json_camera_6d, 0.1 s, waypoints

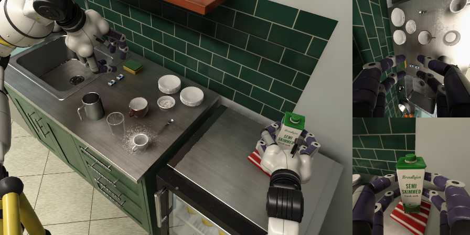R 409 68 965, 36 -49 80, 93 29 -24, 59, tips 29 -42 234, 29 43 234, -29 43 234, -29 -42 234. L -252 -231 1024, 25 27 93, -57 82 -9, 35, tips 30 31 234, 29 -30 234, -29 -31 234, -29 31 234. Camera 910, 2 -67 -74
{"right": {"position": [0.409, 0.068, 0.965], "rotation": [0.115, -0.824, -0.554, 0.927, 0.290, -0.238], "gripper": 0.059, "thumb": [0.029, -0.042, 0.234], "index": [0.029, 0.043, 0.234], "middle": [-0.029, 0.043, 0.234], "ring": [-0.029, -0.042, 0.234]}, "left": {"position": [-0.252, -0.231, 1.024], "rotation": [0.785, 0.503, -0.362, -0.565, 0.820, -0.086], "gripper": 0.035, "thumb": [0.030, 0.031, 0.234], "index": [0.029, -0.030, 0.234], "middle": [-0.029, -0.031, 0.234], "ring": [-0.029, 0.031, 0.234]}}

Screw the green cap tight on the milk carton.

{"right": {"position": [0.414, 0.071, 0.964], "rotation": [0.115, -0.825, -0.554, 0.926, 0.291, -0.240], "gripper": 0.045, "thumb": [0.030, -0.014, 0.225], "index": [0.029, 0.003, 0.220], "middle": [-0.029, 0.002, 0.220], "ring": [-0.029, -0.003, 0.220]}, "left": {"position": [-0.252, -0.231, 1.024], "rotation": [0.780, 0.510, -0.362, -0.575, 0.813, -0.093], "gripper": 0.035, "thumb": [0.030, 0.031, 0.234], "index": [0.029, -0.030, 0.234], "middle": [-0.029, -0.030, 0.234], "ring": [-0.029, 0.030, 0.234]}}
